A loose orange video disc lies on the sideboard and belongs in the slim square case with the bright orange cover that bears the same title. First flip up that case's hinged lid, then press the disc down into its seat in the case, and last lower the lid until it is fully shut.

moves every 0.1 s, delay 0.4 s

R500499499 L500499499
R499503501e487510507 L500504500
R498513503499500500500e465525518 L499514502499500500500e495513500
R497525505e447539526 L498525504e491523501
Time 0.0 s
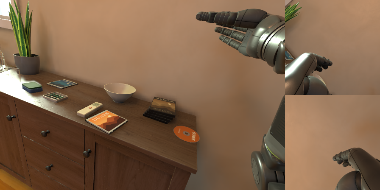C521 R536481337428487568569481569096t515488623i521606624m504606625r487607622l472604602e590559307 L414505291589492546546523414096t515512623i521394624m504394625r487393622l472396602e386588219

R497531505499500499500e440543528 L497530504499500499500e488529502
R499528501e440537525 L499528501e488530504
R502520496e444525522 L502520496e487525504
R504510491501500501500e448512518 L504510493502500501500e487517506
R505500490502500502500e456502511 L504500492e490506503
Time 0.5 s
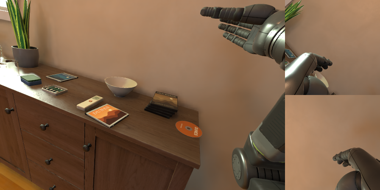C523 R538480333428488569570481569096t515488623i521606624m504606625r487607622l472604602e578561308 L416504288589493545546521414096t515512623i521394624m504394625r487393622l472396602e386586214

Re472499504 L502495494
R503495496501501501500
hold
hold
hold
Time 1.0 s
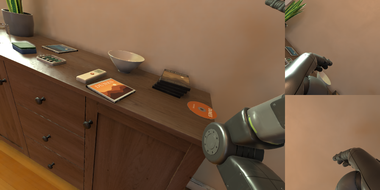C528 R545469320429486569571480568096t515488623i521606624m504606625r487607622l472604602e561550305 L421493278590492544544523413096t515512623i521394624m504394625r487393622l472396602e384576208

Rt505503501i500503499 L501500500
Rt534524502i501513494m500508499r500503499
R501499498t557554489i503522488m500522495r499512496l498504497
Rt554581469i505532477m500536486r497525488l494507495
Rt517590453i505526479m500532483r496528483l491513489
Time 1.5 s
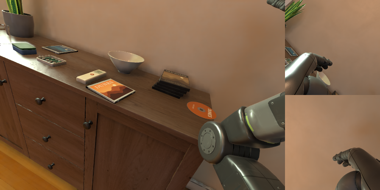C528 R545470321430486570571481568096t516488623i521606624m504606625r487607622l472604602e560551305 L421494279590492544544522413096t515512623i521394624m504394625r487393622l472396602e384577208

Rt486568460m501521486l490516486
Ri501506493m501510491r498510492l493512489
Rt489512492i500504496m500506494r499508492
Rt494505498m500505495r499507493l499503497
Rt496503499l500500499 Lt505497501i500497499m500499500
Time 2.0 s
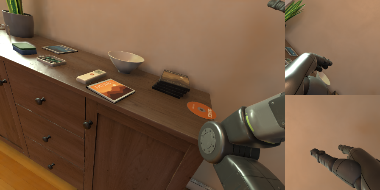C528 R545470321430486570571481568038t572589583i526639603m504646609r484636606l464614595e560551305 L421494278590492544544523413096t515512623i521394624m504394625r487393622l472396602e384577208

Rt496502500i500503496 Lt534476501i501487494m500492499r500497499
Rt498501500i501504495 Lt557446489i503478488m500478495r499488496l498496497
Rt498501500l499504495 Lt554419469i505468477m500465486r497475488l494493495
Ri501502497 Lt517410453i505474479m500468483r496472484l491487489
Ri500502497 Lt486432460i503485486m501479486r497480486l490484486
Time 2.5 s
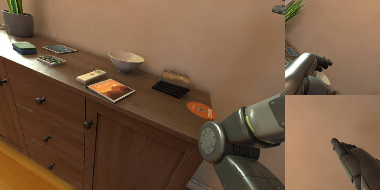C528 R545470321430486570571481568029t556604575i526642599m504653602r483645597l461619590e560551305 L421494278590492544544523413096t524507625i521391623m504392625r487393621l472396602e384577208

Li501494493m501489491r498489491l493488489
Ri500502498 Lt489490495i499501500m500496497r499496496
Rt501500500 Lt496505505i494520515m499521513r500507505l499500499
Ri500502497 Lt494520511i490553525m499570517r502544519l502522513
Lt483533511i493576519m501599484r505586501l510562511
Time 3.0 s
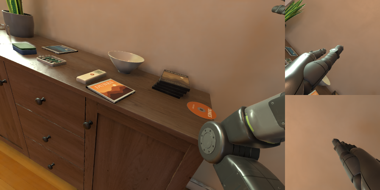C528 R545470321430486570571481568029t555604575i527643598m504653602r483645597l461620588e560551305 L421494278590492544544523413029t562401577i526362603m505352607r483361604l462381591e384577208

Rt498501500i500499500 Lt472543502i497566506m502581456r506587464l516577481
Rt501500500i500499502 Lt471538497m502539452r505556446l513557460
Lt480525494i500513498l509523460
Lt488513497i500503499l503502481
Lt494503495i500503499r500500496l501500494
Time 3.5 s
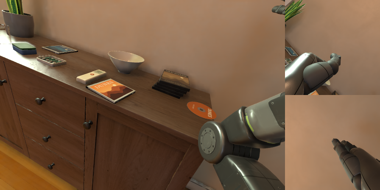C528 R545470321430486570571481568030t555604574i527645595m504653602r483645597l461621588e560551305 L421494278590492544544523413000t543429588i517435628m505448599r488443607l468439600e384577208

R500499499500500499500t499500500 Lt497501497i500504499
R495499499501499495500 Lt499501498
R487499498502498488500e506499499 Lt500501498
R476500498503497480500e512498499
R468503498504496471500e518495499
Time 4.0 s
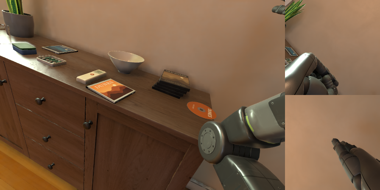C528 R545470321430487570571480568030t556604574i527644597m504653602r482645597l461621588e560551305 L421494278590492544544523413000t522455582i517451625m506457574r490460567l477461560e384577208

R459510499504494463500e522494498
R455519501504493456500e526493497
R454528504503491452500e530491495
R458541506501489448500e534492494
R464553509499486447500e537493492
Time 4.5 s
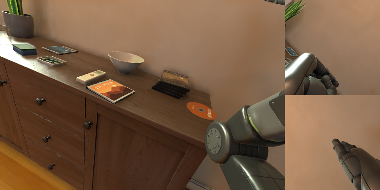C528 R532472321426511566555454570030t555604574i527644597m504653602r482645597l461621588e566549305 L421494279590492544544522413000t521456580i517452624m506457574r490460566l478461560e384577208

R474562511496484448500e539494490
R485568511493482451500e539493487
R497569510490481455500e540493485
R507568507487480461500e536496485
R515564504485480469500e534498484
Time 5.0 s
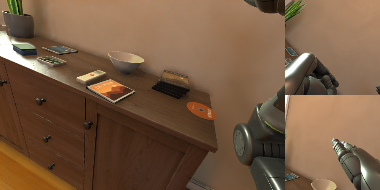C528 R514495324447566553490433574030t555604574i527644597m504653602r482645597l461621588e582544302 L421494279590492544544522413000t521456580i517452624m506457574r490460566l478461560e384578208

R519557501484480476500l500499501e531500484
R521549498485482482500l499502497e529501484
R520540497486485487500e523500486
R518531496488488492500l499503496e518500488
R514522497490491495500e513500491
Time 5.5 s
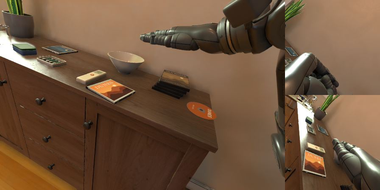C528 R518528326485596524435472571030t555604574i527644597m504653602r482645597l461621588e599542294 L421494279590492544544522413000t521456580i517452624m506457574r490460566l478461560e384578208

R510514497493494498500e510501493
R505506498496497499500
R503501498
hold
R500499499
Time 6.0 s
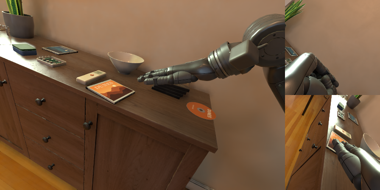C527 R526544324496600504420494559030t555604574i527644597m504653602r482645597l460620589e607542289 L421494279590492544544522413000t521456580i517452624m506457574r490460566l478461560e384578208

L500498499
hold
hold
R501498499
hold
hold
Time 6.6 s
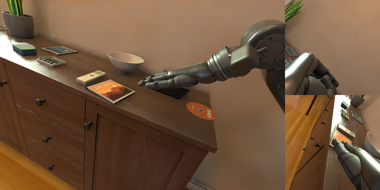C527 R526544324496600503419495559030t555604574i527644597m504653602r482645597l460620589e608543289 L421494279590492544544523413000t521456580i517452624m506457574r490460566l478461560e384578208

R500498499
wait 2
R500502500 L507506513500500508500
R500505501 L514512527500500515500
R500508503 L518517537500500520500
R500508504 L518516536500500520500
R499507503 L518516535500500520500
R499507502 L519516535500500520500
R499507502 L518516536500500521500
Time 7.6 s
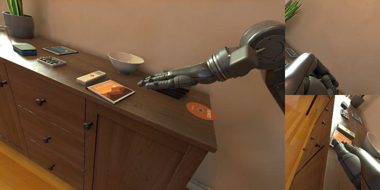C527 R526545325496600503419495559030t555604574i527644597m504653602r482645597l460620588e608543289 L424498285590503544541528413000t521456580i517452624m506457574r490460566l478461560e385576213

R499508503l500502497 L518516535500500520500
R499507503 L518516535500499520500
R499507503501499500500 L519516534501499520500
R499506502 L519516535501500520500
R499507502 L519517536500500520500
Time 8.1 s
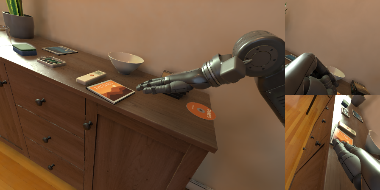C527 R526549327496600503419495559030t555604574i527644597m504653602r482645597l460621588e609545288 L432508303584533543529540413000t521456580i517452624m506457574r490460566l478461560e389569223

R499507502 L519517536500499520500
R499507503 L519517535500499520500
R499506502 L519516534501500519500
R499507502 L519516534500500519500
R499507502 L519517535500499520500
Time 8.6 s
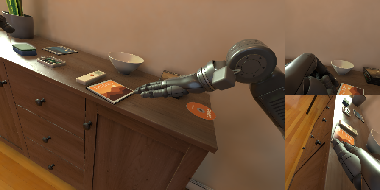C527 R525553328496600503419495558030t555604574i527644597m504653602r482645597l461620588e609547288 L441517321569558543514547413000t521456580i517452624m506457574r490460566l478461560e396562234

R499506503 L520517535500499521500
R499505502 L520518535501500521500
R499505502 L519517535501500520500
R499504501 L518518535501500519500
R499503501 L519518534501499519500
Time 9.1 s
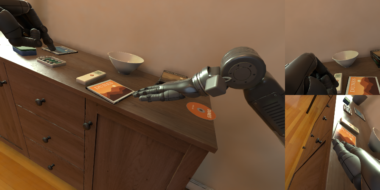C527 R525557330496600503419495558030t555604574i527644597m504653602r482645597l461620588e609548288 L449526338546578543499549413000t521456580i517452624m506457574r490460566l478461560e406554244

R499503500 L520522532501499516500
R499503500 L521528531501499513500
R499503501 L521535529500500507500
R498503501 L521540526e526508510
R498503501e500500500 L518537520e517506507
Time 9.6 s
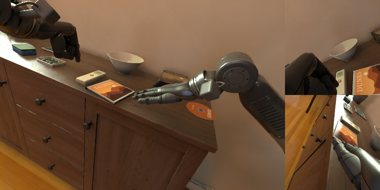C527 R525560331496600503419495558030t555604574i527644597m504653602r482645597l461621588e610549288 L457536355519588543482546413000t521456580i517452624m506457574r490460566l478461560e421547253

R499502500 L513528514e512503504
R500500500 L507514506e509501503
L503504501501500500500
hold
hold
